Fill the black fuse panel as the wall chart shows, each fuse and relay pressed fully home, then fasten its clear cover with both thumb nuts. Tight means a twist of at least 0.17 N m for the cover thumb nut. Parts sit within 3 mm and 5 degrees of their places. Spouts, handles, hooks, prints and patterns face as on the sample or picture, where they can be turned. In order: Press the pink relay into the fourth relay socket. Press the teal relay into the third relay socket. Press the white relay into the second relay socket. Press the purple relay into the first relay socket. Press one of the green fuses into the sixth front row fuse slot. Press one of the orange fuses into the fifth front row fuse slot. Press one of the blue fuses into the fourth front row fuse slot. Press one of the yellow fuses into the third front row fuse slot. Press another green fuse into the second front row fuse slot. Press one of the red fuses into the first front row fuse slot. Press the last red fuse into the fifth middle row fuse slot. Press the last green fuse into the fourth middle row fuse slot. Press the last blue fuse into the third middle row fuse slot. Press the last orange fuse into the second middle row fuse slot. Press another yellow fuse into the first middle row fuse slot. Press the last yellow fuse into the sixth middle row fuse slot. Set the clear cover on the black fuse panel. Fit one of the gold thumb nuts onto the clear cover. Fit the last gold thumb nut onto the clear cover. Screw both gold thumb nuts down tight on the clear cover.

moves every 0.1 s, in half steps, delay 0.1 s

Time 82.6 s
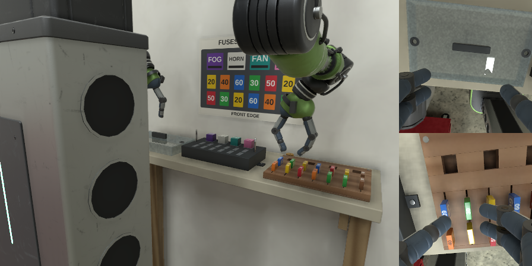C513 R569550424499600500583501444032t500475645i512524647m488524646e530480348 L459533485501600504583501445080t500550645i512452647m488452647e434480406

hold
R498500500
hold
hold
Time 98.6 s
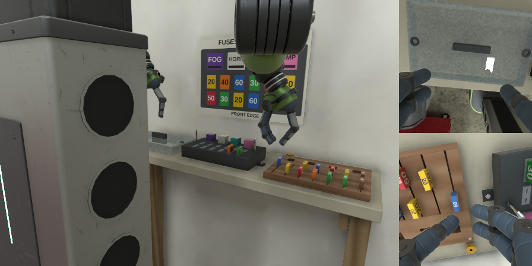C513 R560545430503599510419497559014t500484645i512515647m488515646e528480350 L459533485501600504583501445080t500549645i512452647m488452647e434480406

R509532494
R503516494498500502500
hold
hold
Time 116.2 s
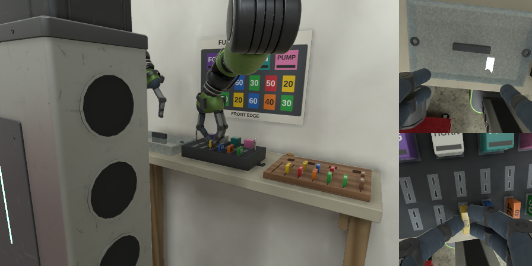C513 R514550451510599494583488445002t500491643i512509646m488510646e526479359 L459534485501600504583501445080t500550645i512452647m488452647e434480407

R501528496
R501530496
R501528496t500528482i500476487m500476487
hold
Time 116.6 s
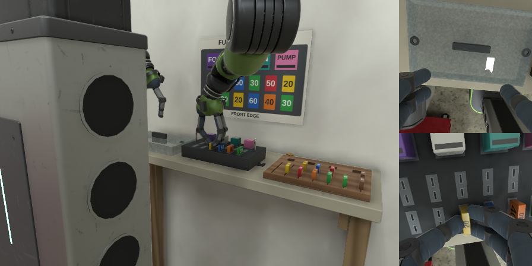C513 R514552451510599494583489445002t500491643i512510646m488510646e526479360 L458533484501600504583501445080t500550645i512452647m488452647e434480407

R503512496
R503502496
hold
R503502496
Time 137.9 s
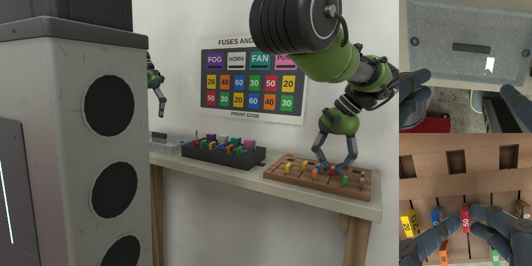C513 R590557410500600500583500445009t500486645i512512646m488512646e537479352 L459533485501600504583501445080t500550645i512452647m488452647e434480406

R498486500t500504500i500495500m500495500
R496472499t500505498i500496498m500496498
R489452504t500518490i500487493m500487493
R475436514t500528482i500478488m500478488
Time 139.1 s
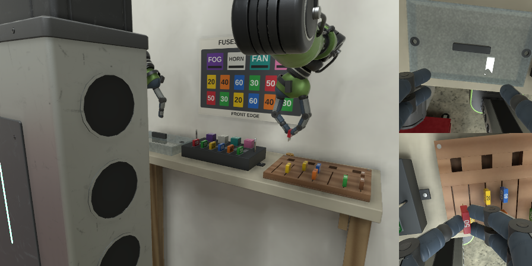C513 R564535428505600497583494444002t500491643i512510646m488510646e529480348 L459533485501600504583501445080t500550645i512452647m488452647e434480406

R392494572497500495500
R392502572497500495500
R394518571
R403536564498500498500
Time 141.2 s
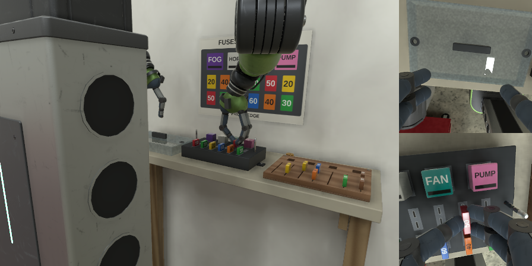C513 R532550450511599493582487445002t500491643i512510646m488510646e529479360 L458533485501600504583501445080t500549645i512452647m488452647e434480406

hold
R500508498
hold
hold
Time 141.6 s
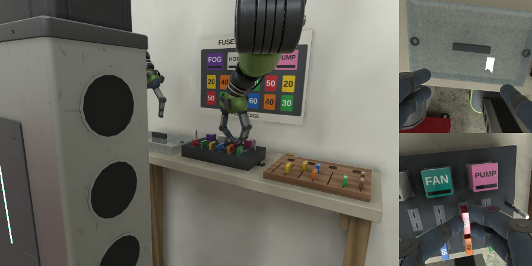C513 R532551450511599493582487445002t500491643i512510646m488510646e529479360 L458534485501600504583501445080t500549645i512452647m488452647e434480406

R501512496
R501522496
R501528496
R501530496
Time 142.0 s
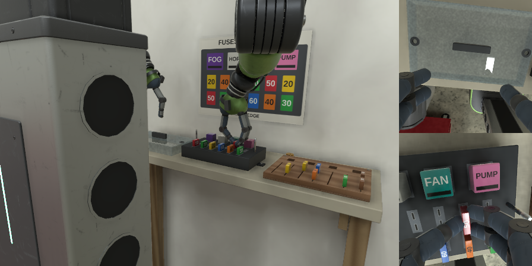C513 R532551450511599493582487444002t500491643i512510646m488510646e529479360 L458533485501600504583501445080t500549645i512452647m488452647e434480406

R501528496t500527483i500475487m500475487
hold
R500512498
R501504496
R501502496
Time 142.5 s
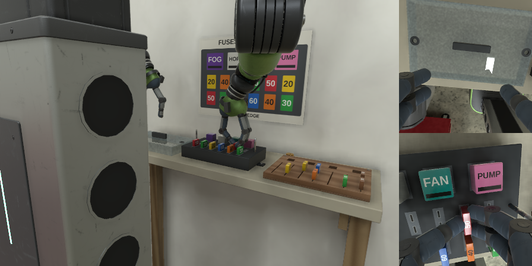C513 R532553450511599493582487444001t500492642i512510646m488511646e529479361 L458533484501600504583501445080t500549645i512452647m488452647e434480407

hold
hold
hold
R500502498t500521489i500481491m500481491
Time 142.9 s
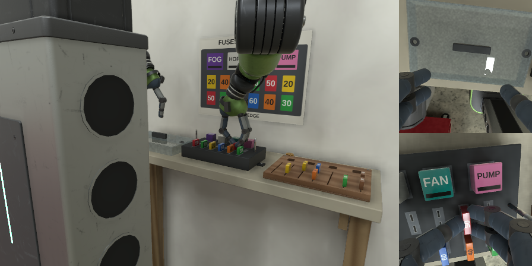C513 R532552450511599493582487445002t500492642i512510646m488510646e529479360 L459534485501600504583501445080t500550645i512452647m488452647e434480407

R500500498t500507497i500493498m500493498
Rt500499500i500501500m500501500
R500498498t500498500i500502500m500502500
R500486498
R503470494
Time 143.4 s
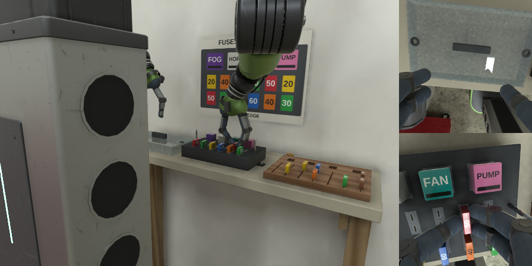C513 R532552450511599493582487445007t500489643i512513646m488513646e529479360 L459534485501600504583501445080t500550645i512452647m488452647e434480406

R513450486500498500500
R523438472502492500500t500501499
R533440461506474499500t500499501i500502500m500502500
R540452454511454498500t500497502
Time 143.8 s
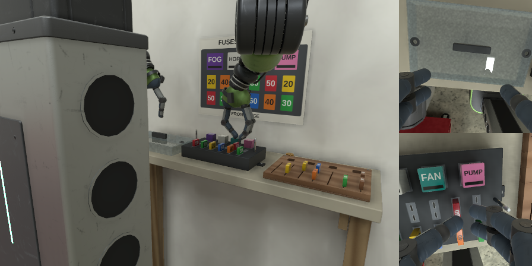C513 R535544448511599494584487447007t500489643i512513646m488513646e529479357 L458534485501600504583501445080t500549645i512452647m488452647e434480406

R545466449519434493500t500496502i500502500m500502500
R548476445528422489500t500496501
R546482445533414484500t500497501
R546488445532410477500
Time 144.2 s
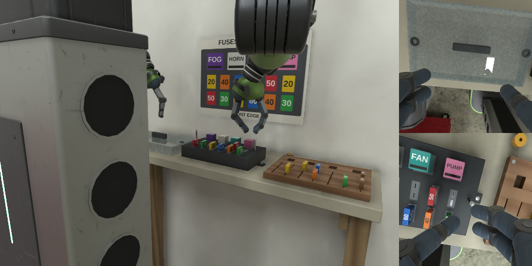C513 R543538440514598512597488481013t500485645i512515646m488515646e528480348 L459534485501600504583501445080t500549645i512452647m488452647e434480406

R544492447526406470500
R545494449518406465500
R545496451507406463500
R545498451499406461500
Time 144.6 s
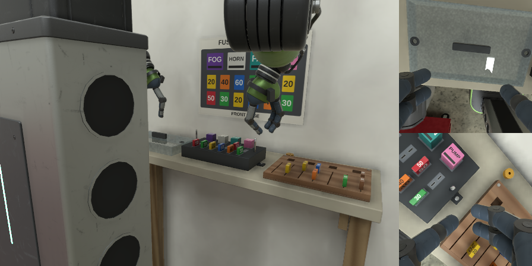C513 R551536431518592535590471531014t500483645i512515646m488515646e524480338 L459533485501600504583501445080t500550645i512452647m488452647e434480406

R545502451489406459500
R545502451485406459500
R545504453479408458500
R545504453477408459500
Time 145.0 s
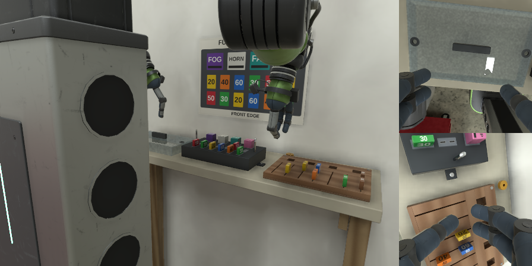C513 R559537423518590541551456574014t500483645i512515646m488515646e522480335 L459533485501600504583501445080t500549645i512452647m488452647e434480406

R547508453475410459500
R547508451470410460500
R549510452468410462500
R549512452463410467500
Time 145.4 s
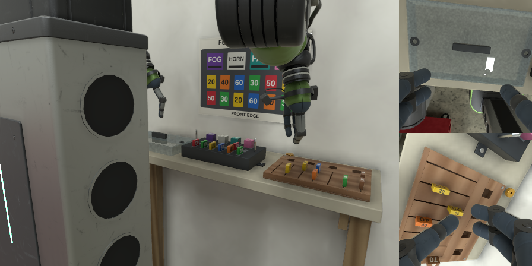C513 R566538416518591538503461592014t500483645i512515646m488515646e521479332 L459533485501600504583501445080t500550645i512452647m488452647e434480406

R551516452457410476500
R551518450454410486500
R553520452452414498500
R553524450452420506500
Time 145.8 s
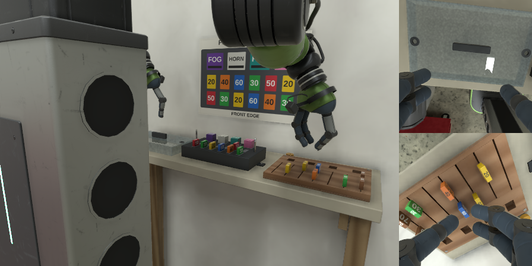C513 R576541407513597522444489582014t500483645i512515646m488515646e520479331 L459533485501600504583501445080t500549645i512452647m488452647e434480406

R554530448459434511500
R554538448469448513500
R547550451482468511500
R540558458
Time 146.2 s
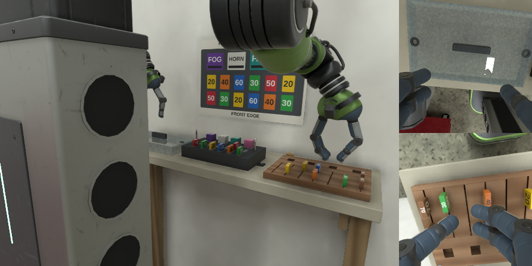C513 R584546399503600504419500559014t500483645i512515646m488515646e521479335 L459534485501600504583501445080t500549645i512452647m488452647e434480406

R525556474
R511546486
R503528496
hold
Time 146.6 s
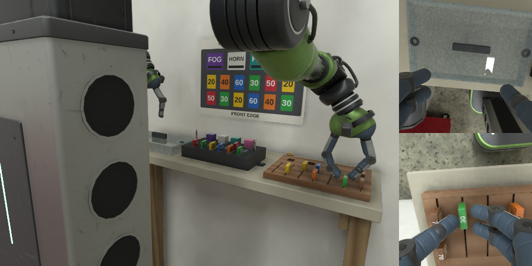C513 R589555394500600500415500553014t500483645i512515646m488515646e521480338 L459533485501600504583501445080t500549645i512452647m488452647e434480406

hold
hold
R501498496500498500500
hold
R503498496500498500500
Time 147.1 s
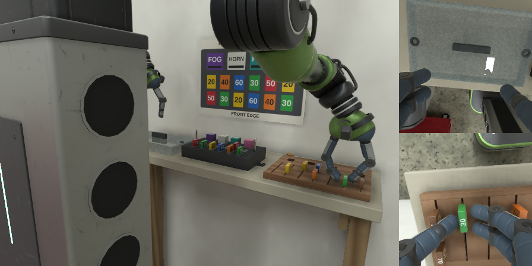C513 R589557394500600500415500553014t500483645i512515646m488515646e521480338 L459533485501600504583501445080t500550645i512452647m488452647e434480406

R503500496500498500500
hold
hold
hold
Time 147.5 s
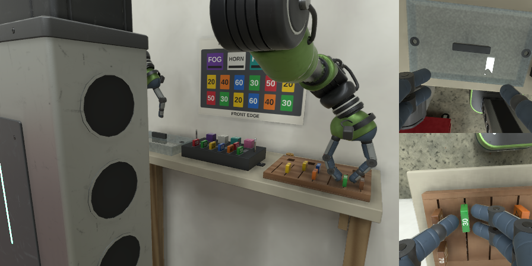C513 R590557393500600500414500552014t500483645i512515646m488515646e521480338 L459533485501600504583501445080t500549645i512452647m488452647e434480406

Rt500504500i500497500m500497500
R498500498t500505500i500496500m500496500
Rt500505500m500496500
R498498498t500505500i500496500m500496500
R500486498t500501500i500496500m500496500
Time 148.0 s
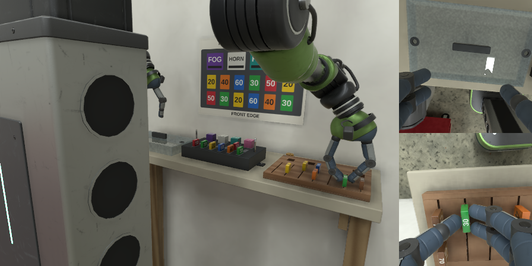C513 R590557393500600500414500552007t500488646i512512646m488512646e521480338 L459533485501600504583501445080t500549645i512452647m488452647e434480406

R498472500t500506497i500496498m500496498
R488450508502500498500t500519490i500487494m500486494
R478434519505504497500t500530481i500478488m500478488
R464432530510518492500t500531480i500476487m500476487
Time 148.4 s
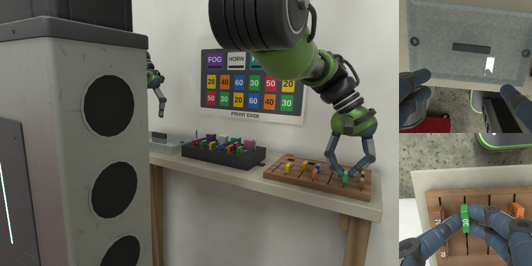C513 R589553393500600500414500552004t500489645i512510646m488510646e521480337 L459533485501600504583501445080t500550645i512452647m488452647e434480406

R455442537519536487500t500529481m500475486
R448456542533556484500t500528482i500475486
R446464543546570484500
R443470545550580491500
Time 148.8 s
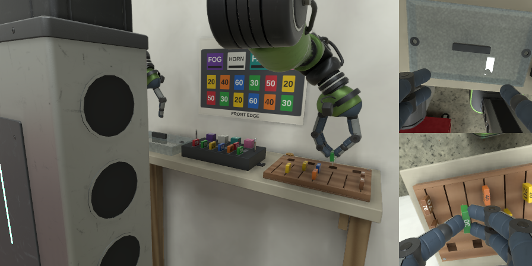C513 R582543400508599509425500566002t500491644i512510646m488510646e520479333 L459533485501600504583501445080t500549645i512452647m488452647e434480406

R443474545552586503500
R445478547548590517500
R447482548544590526500
R447484550539590535500
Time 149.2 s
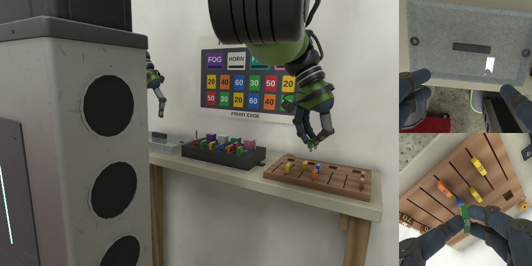C513 R573538408520593531464477591002t500491644i512510646m488510646e519478329 L459533485501600504583501445080t500549645i512452647m488452647e434480406

R447486550536590541500
R447488550533590544500
R447490550529590546500
R447492550524592547500
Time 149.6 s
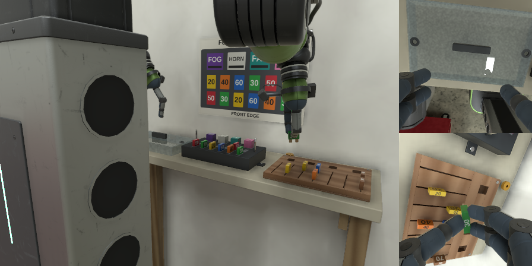C513 R564535417521589540521456587002t500491644i512510646m488510646e521479331 L459534485501600504583501445080t500550645i512452647m488452647e434480407

R447492550522592547500
R446494552516594547500
R446496553510594546500
R446498555502594545500
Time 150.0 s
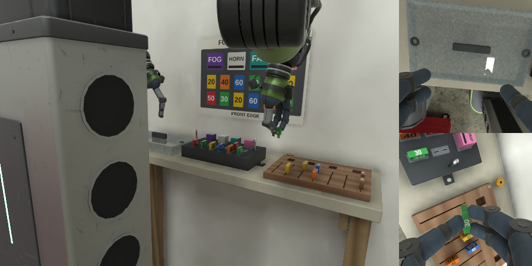C513 R555534426520589541573459555002t500491644i512510646m488510646e522479334 L459533485501600504583501445080t500549645i512452647m488452647e434480406

R445498557492594543500
R443500559481594539500
R443502559470594533500t500527483
R441508559465592526500
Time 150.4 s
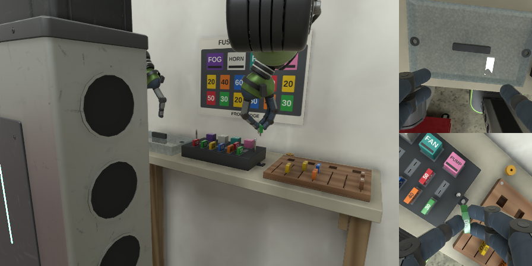C513 R547534434517594530597478513002t500491644i512510646m488510646e525480340 L459533485501600504583501445080t500550645i512452647m488452647e434480406

R439512560464588518500
R436518562472576511500
R437526560481562507500
R442540553491538503500
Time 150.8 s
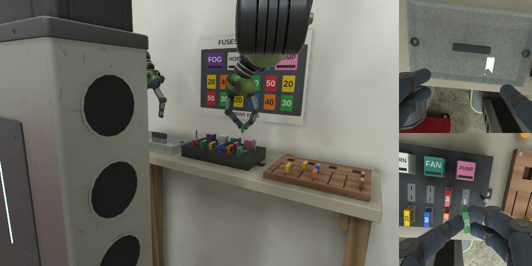C513 R535537446512599499590489459002t500491644i512510646m488510646e528480354 L459534485501600504583501445080t500550645i512452647m488452647e434480406

R452552542
R469552527502506500500
R484544511502502500500
R495526503
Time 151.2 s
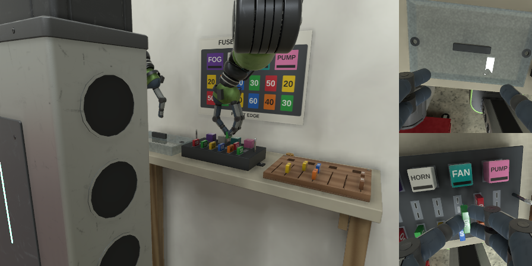C513 R526544454510599493582488445002t500491644i512510646m488510646e528478362 L458534485501600504583501445080t500550645i512452647m488452647e434480406

hold
hold
Rt500527484i500474486m500474485
hold
hold
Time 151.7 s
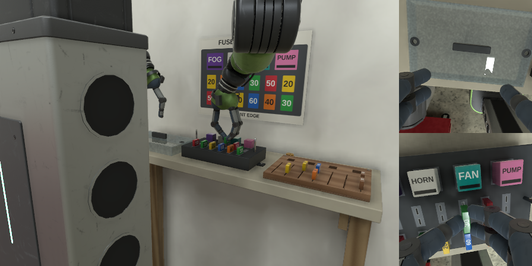C513 R526548455510599493582488444002t500491644i512510646m488510646e528478363 L458534485501600504583501445080t500550645i512452647m488452647e434480406

hold
hold
R501498496
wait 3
R501500496
R501502496502498502500
R501504496
R500506498
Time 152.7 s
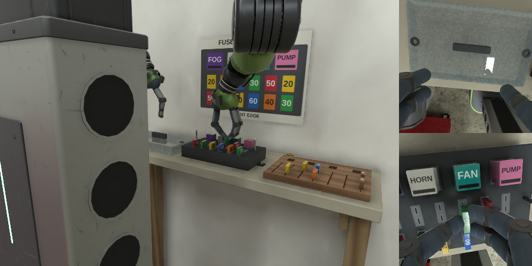C513 R526548454509599494583489445002t500491644i512510646m488510646e528478362 L458534485501600504583501445080t500550645i512452647m488452647e434480406

R500510498500500500500
R500514498
R500512498
hold
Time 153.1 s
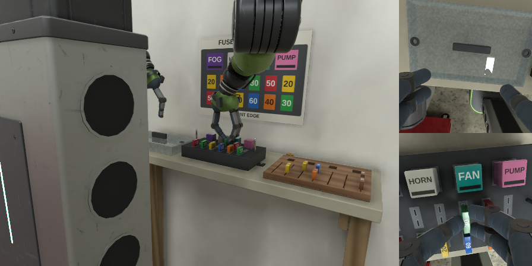C513 R526550454509599494583489445002t500491644i512510646m488510646e528478363 L458533485501600504583501445080t500549645i512452647m488452647e434480406

hold
Rt500526485i500474485
hold
hold
R501516496
